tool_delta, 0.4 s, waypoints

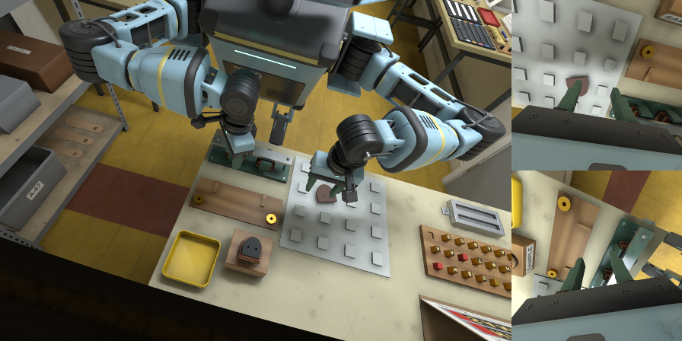R 21 543 383, -1 100 0, -36 0 93, 46. L 254 551 308, 2 100 0, -97 2 24, 53. Base. Camera 650, 13 84 53, 99 -15 0

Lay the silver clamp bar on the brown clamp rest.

R434531485499499552500 L475468501500499500500 B500500500
